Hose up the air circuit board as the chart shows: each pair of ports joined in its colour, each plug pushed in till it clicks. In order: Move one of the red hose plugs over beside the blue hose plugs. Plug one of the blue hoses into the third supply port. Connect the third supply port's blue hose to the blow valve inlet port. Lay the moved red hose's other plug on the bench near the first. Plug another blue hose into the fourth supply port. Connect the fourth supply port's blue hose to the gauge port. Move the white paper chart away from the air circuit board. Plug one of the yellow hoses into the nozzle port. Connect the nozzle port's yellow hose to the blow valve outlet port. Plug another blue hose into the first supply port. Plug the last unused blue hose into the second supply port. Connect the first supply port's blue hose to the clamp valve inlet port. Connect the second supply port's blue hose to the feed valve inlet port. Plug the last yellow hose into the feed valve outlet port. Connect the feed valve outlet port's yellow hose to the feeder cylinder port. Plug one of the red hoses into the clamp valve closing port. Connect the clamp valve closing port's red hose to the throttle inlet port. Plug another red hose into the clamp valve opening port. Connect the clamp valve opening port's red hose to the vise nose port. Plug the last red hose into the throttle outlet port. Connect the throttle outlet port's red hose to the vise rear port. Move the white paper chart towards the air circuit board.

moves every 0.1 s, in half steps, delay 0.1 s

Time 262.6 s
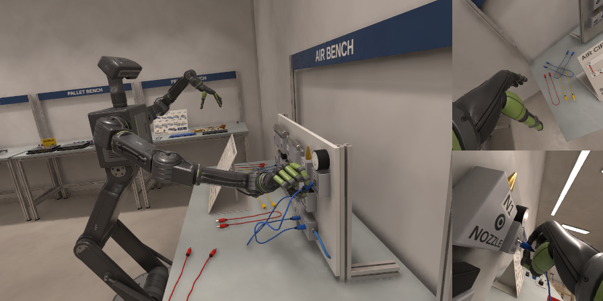C515 R545572408552530420503406467002t518534606i518557608m507545563r490543556l478542551e445562456 L472534668500600500400500499096t515512623i521394624m504394625r487393622l472396602e389530688

R499496504
R498496507
R498496509
R499494511
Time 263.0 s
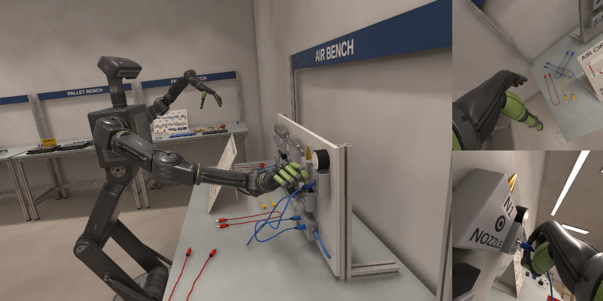C515 R545572409553530420503406467002t517534606i518557608m507545563r490543556l478542551e445562455 L472534668500600500400500499096t515512623i521394624m504394625r487393622l472396602e390530688

R497494513
R500494515
R501494514
hold
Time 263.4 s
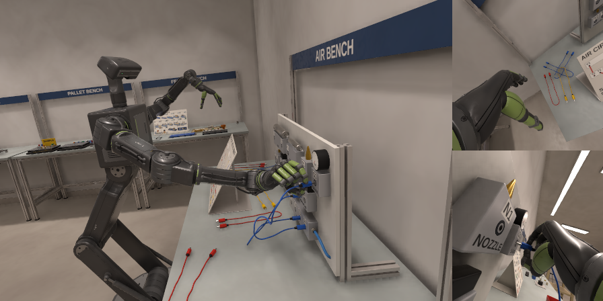C515 R545571411553530420503406467002t517534606i518557608m507545563r490543556l478542551e445562455 L472534668500600500400500499096t515512623i521394624m504394625r487393622l472396602e390530688

R500496506
hold
hold
hold
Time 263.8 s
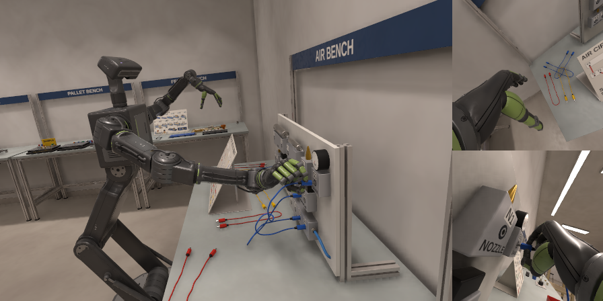C515 R545571412553530420503406467002t517534606i518557608m507545563r490543556l478542551e445561455 L472534668500600500400500499096t515512623i521394624m504394625r487393622l472396602e390530688

hold
hold
hold
hold
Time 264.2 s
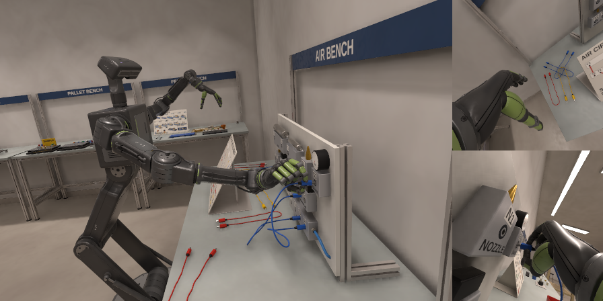C515 R545571412553530420503406467002t517534606i518557608m507545563r490543556l478542551e445561455 L472534668500600500400500499096t515512623i521394624m504394625r487393622l472396602e390530688

hold
hold
hold
hold
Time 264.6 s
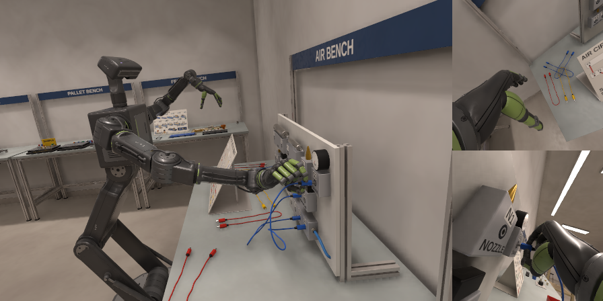C515 R545571412553530420503406467002t517534606i518557608m507545563r490543556l478542551e445561455 L472534668500600500400500499096t515512623i521394624m504394625r487393622l472396602e390530688

hold
hold
R498500499t501512493i502489495m500500501r500499501l500499501
R500500498t503519488i504483490
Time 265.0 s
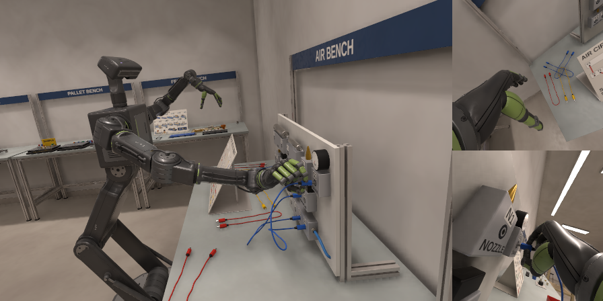C515 R545571412553530420503406467002t517534606i518557608m507545563r490543556l478542551e445562455 L472534668500600500400500499096t515512623i521394624m504394625r487393622l472396602e390530688

R503500497t503521485i504481487
R508500500t503523485i505479486l501500500
R511500501m500500499r500501499
R511498501t503522485
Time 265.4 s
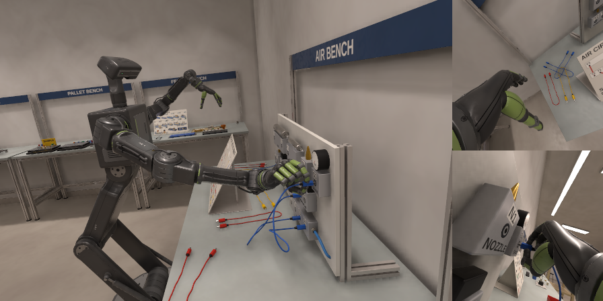C515 R546571411552530420503406467001t517535606i518557608m507545563r490543557l478541551e446562457 L472534668500600500400500499096t515512623i521394624m504394625r487393622l472396602e390530688

R513498501
R513500501
R513500501
hold
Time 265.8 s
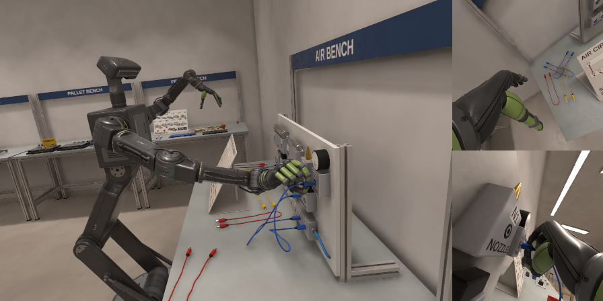C515 R547571411552529420503406467001t516535605i518558608m507545563r490543556l479541551e447562460 L472534668501600500400500499096t515512623i521394624m504394625r487393622l472396602e390530688

hold
R507498502t503517490i504483490
R500498502t501506497i501494497
R488500501t500499500i500501500
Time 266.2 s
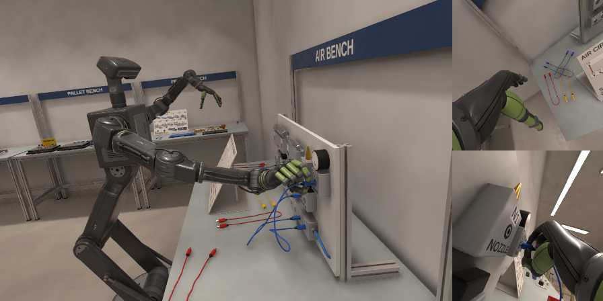C515 R547571411553530420503406467001t516535606i518558608m507545563r490543556l479541551e447562458 L472534668500600500400500499096t515512623i521394624m504394625r487393622l472396602e390530688

R473500500t500497500i500503500
R464500497t499495500i499505500
R463496493t500492502i499507499m500499505r500498503l500499502
Rt500496500i499505499m500499506r500497504l500498505
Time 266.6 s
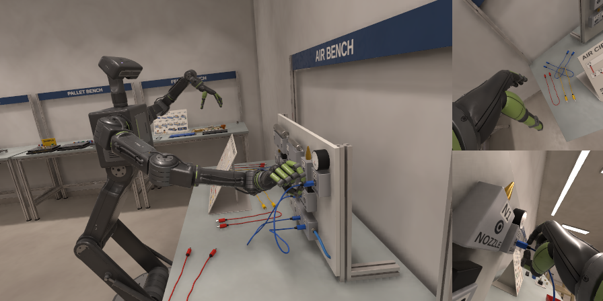C515 R542572411553530420503406467009t516530606i518563608m507545563r490543556l478541552e441562451 L472534668500600500400500499096t515512623i521394624m504394625r487393622l472396602e389530688

R491498496t501499500m500500506r500499505l500499504
Ri500499500m500500506r500499503
Ri500499500m500500505l500500502
Rm500499504r500500502
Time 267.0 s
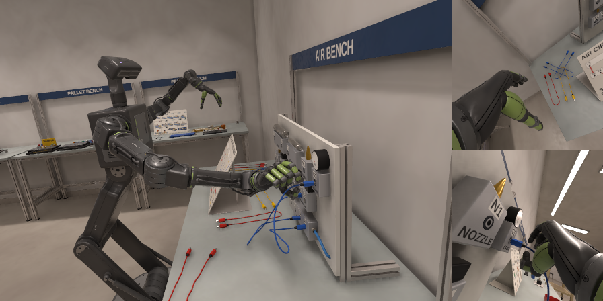C515 R541572411553530420503406467011t517529606i517565608m507544572r490541561l478540556e440563450 L472534668500600500400500499096t515512623i521394624m504394625r487393622l472396602e390530688

Rr500500502
Rt501504500i501495500m499500501r500500504l501499503
hold
Rt500504500i500495500
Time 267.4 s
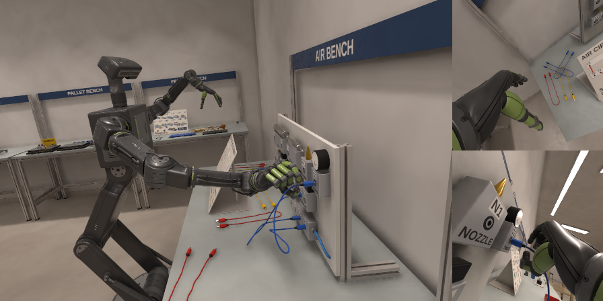C515 R540572411553530420503406467006t518531606i518562608m506543574r490540565l479539559e440563450 L472534668500600500400500499096t515512623i521394624m504394625r487393622l472396602e389530688

R498498500i500495500m500500501
Rt500502500
Rt500498500i500499500
Rt501504498i501494497m500500499r500500499l500501499
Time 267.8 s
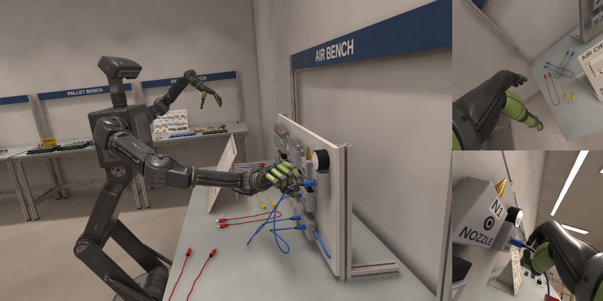C515 R540572411553530420503406467002t518534606i518558608m506543574r490540566l479539560e440563450 L472534668500600500400500499096t515512623i521394624m504394625r487393622l472396602e389530688

Rt500503500i500499500m500501500r500500501l500501500
hold
Rt500503498i501496498m500500499r499500500l500500499
R502498500t501510494i502489493m500500497r500500497l500500497
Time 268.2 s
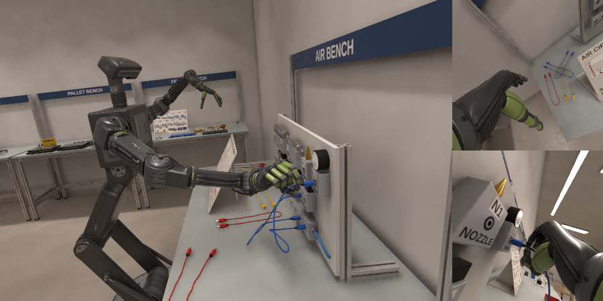C515 R540572411553530420503406467000t518537606i519556608m506544574r490540566l479539559e440563450 L472534668500600500400500499096t515512623i521394624m504394625r487393622l472396602e389530688

R510496500t500501499i500498499m500500501r500500499l500499500
R516496500t500499502i499504502r500500501l500500501
R521498503i498505503
R521500503t501499503
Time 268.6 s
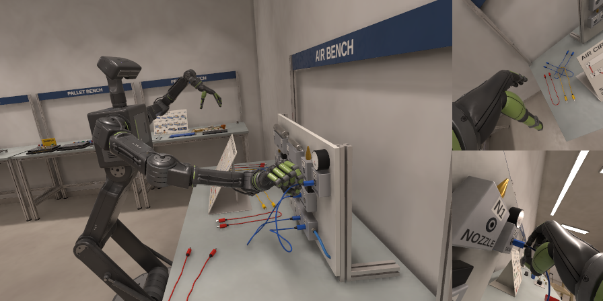C515 R543571411553530420503406467000t517537606i519557608m506544574r490540566l478539559e443563453 L472534668500600500400500499096t515512623i521394624m504394625r487393622l472396602e390530688

R515498500i499502501m500500501
R511496501
Rt504501502m500500499
R498498500t505501501i500498499m500500499e499492494
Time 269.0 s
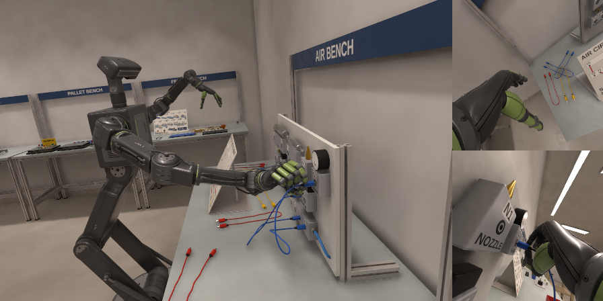C515 R544571411552530420503406467001t514536607i518559609m506544575r490540566l478539559e444563456 L472534668500600500400500499096t515512623i521394624m504394625r487393622l472396602e390530688

R484498500t505504498i501495497m500500498r500500499l501500499
R477498498t504508495i502492495m500500497r500500497l501500497
R483498498t502511494i502490495m500500497
Rt501506497i501495497m500500497r500500497
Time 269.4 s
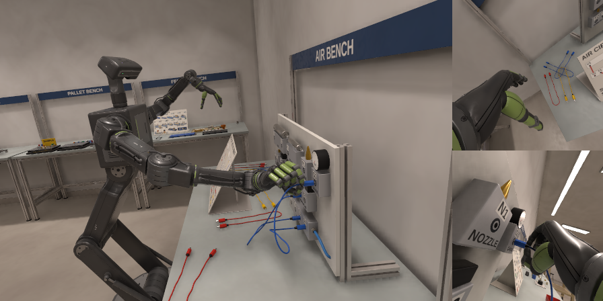C515 R542572411553530421504406467000t518538605i519555607m506544572r490540564l479539557e442562452 L473534668500600500400500499096t515512623i521394624m504394625r487393622l472396602e390530688

Rt500503499i500497499m500500497r500500497l501500498
Rt500504498m500500497l501501498
Rt500503498m500500497r500500497l500500498
Rt500503498m500500497r500500497l500500498
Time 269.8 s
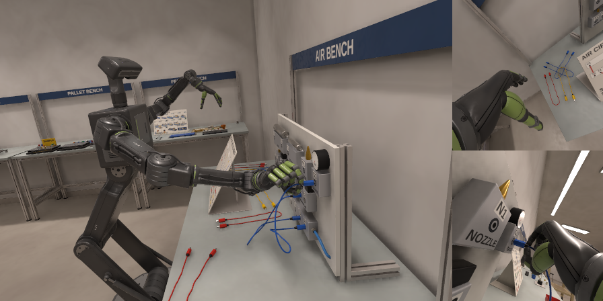C515 R542572411553530420503406467000t518539606i519555607m506544568r490540561l479540555e441562451 L472534668500600500400500499096t515512623i521394624m504394625r487393622l472396602e389531688

Rm500500497l500500498
Rt499502499i500498499r500501499l500501499
R493498498i500499500m499500500r500502500l500501500
R488498495t499501500m500500502r500501502l500500502
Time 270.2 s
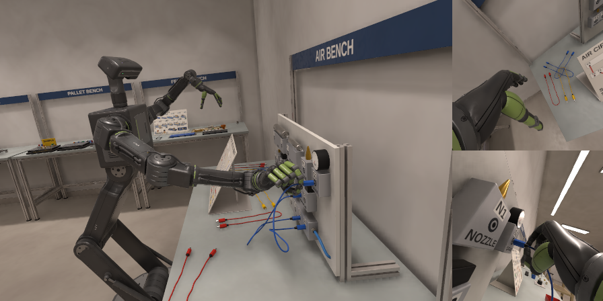C515 R542572411553530420503406467000t518538606i519555607m506544566r490541559l479540553e441562451 L472534668500600500400500499096t515512623i521394624m504394625r487393622l472396602e389531688

R486498493m500500503
R499498494m500500504r500499503l500499503
R512498497m500500504r500500503
R521498501t500498500i500502500m500500506r500499505l500499505
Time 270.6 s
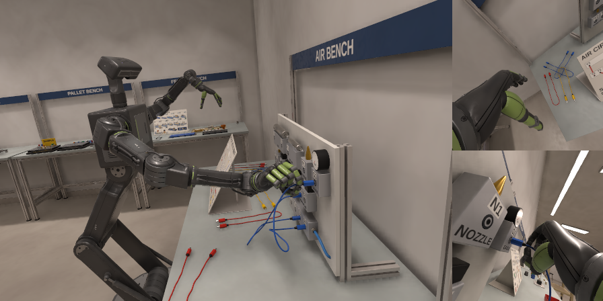C515 R542572410553530420503406467000t517539606i519555607m506544570r490541562l478540556e441562451 L472534668500600500400500499096t515512623i521394624m504394625r487393622l472396602e390531688

R521498501m500499505
R517498502m500500505l500500502
R516498504t501499500l501500501
Rm500501503
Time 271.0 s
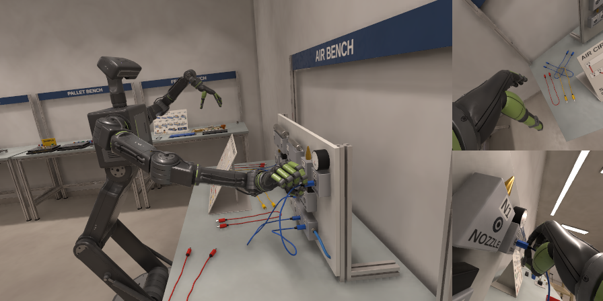C515 R544572409552530420503406467000t514536606i519557608m506543574r490540566l478539559e445562455 L472534668500600500400500499096t515512623i521394624m504394625r487393622l472396602e390530688

R503498503t504501501
R486498503t505501500m500500501
R473498501t504505498i500496498m500500497r500500499l500500498
R477498500t503508496i501493496r500500497l500500497
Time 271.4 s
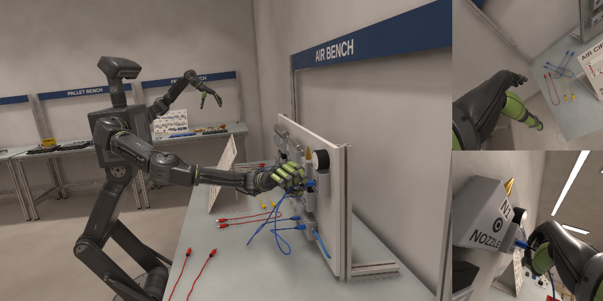C515 R543572410553530421504406467000t517536606i519556607m506544576r490540566l479539560e442562452 L473534668500600500400500499096t515512623i521394624m504394625r487393622l472396602e390530688

R485498500
Rt500499502i500503502m500500501r500500501l500500501
R494496500t499498502i499504503
Rt499497502
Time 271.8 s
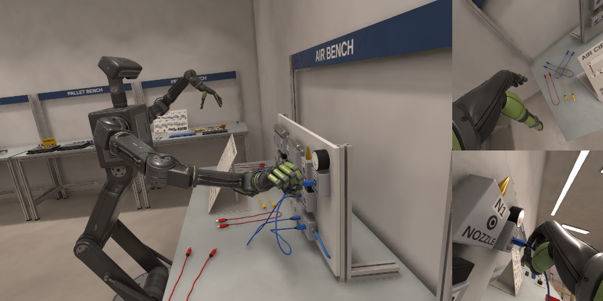C515 R541572410553530420503406467000t518538606i519556608m506544574r491540565l479539559e441562451 L472534668500600500400500499096t515512623i521394624m504394625r487393622l472396602e389531688

Ri499502501
Rt500499500i500500499
Rt500501499
hold
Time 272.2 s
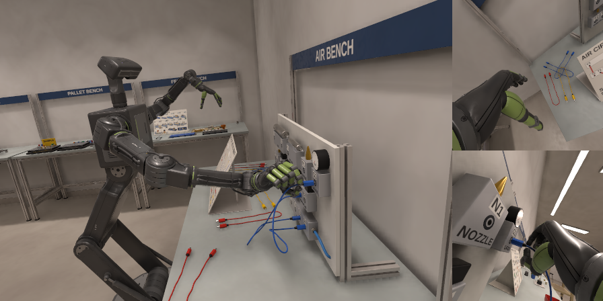C515 R541572410553530420503406467000t517536607i518557608m507544575r490540566l479539559e441562451 L472534668500600500400500499096t515512623i521394624m504394625r487393622l472396602e390531688

hold
hold
hold
hold
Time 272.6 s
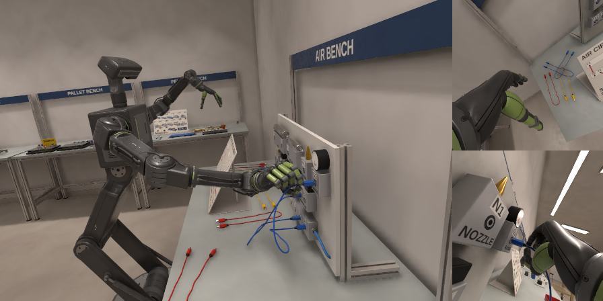C515 R541572410553530420503406467000t518537606i519557608m507544575r490540566l479539559e441562451 L472534668500600500400500499096t515512623i521394624m504394625r487393622l472396602e390531688

R495498495
R492496494
R499496496
R510498500
R517498502
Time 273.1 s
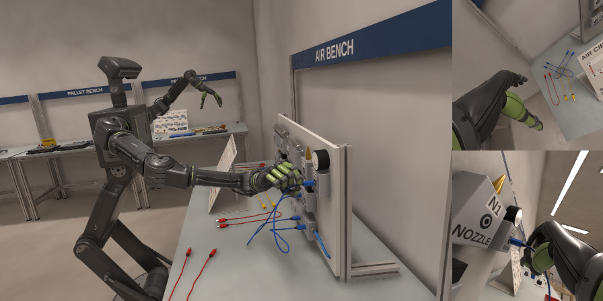C515 R541571409553530420503406467000t518537606i519557608m507544575r490540566l479539559e441562451 L472534668500600500400500499096t515512623i521394624m504394625r487393622l472396602e390531688

R517498502
R513498501
R511498501
hold
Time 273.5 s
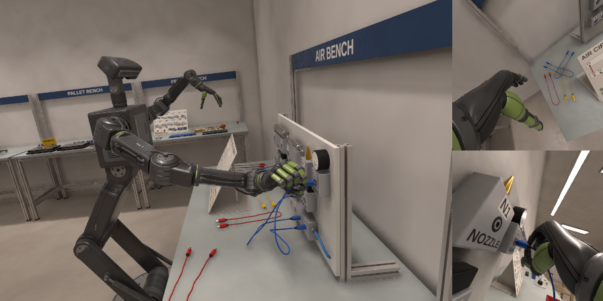C515 R544572409552530420503406467000t516537606i519557608m507544574r490540566l479539559e444562455 L472534668500600500400500499096t515512623i521394624m504394625r487393622l472396602e390531688

R500496502t502501500
R486496501m499499500
R471496501t502501500e477494467
R475496500t502502499
